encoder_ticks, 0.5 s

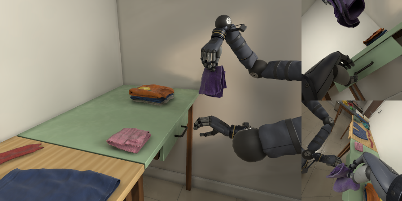R joints 79 37 -33 87 93 -106 -22, 535 -197 1022, 0 0 -100, 32 95 0, 3, tips 15 35 125, 21 53 126, 9 54 127, -13 48 122, -27 49 109. L joints 67 2 -111 91 -28 -95 109, 570 -97 752, 84 -4 -54, -54 4 -84, 30, tips 15 -24 125, 21 -69 126, 4 -69 126, -13 -69 122, -28 -71 109. Torso joints 519. Base. Camera 404 823 1201, 38 -87 -31, -92 -39 -4
2952,2466,1672,3035,3110,846,1798,3,15,35,125,21,53,126,9,54,127,-13,48,122,-27,49,109,2807,2074,786,3085,1734,963,3287,30,15,-24,125,21,-69,126,4,-69,126,-13,-69,122,-28,-71,109,519,0,0,2048

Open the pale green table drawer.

2952,2467,1672,3035,3110,846,1798,0,21,79,101,19,27,113,5,39,119,-12,47,122,-27,49,109,2771,2009,796,2965,1681,964,3300,30,15,-24,125,21,-70,126,4,-69,125,-13,-69,122,-28,-71,109,519,0,0,2048
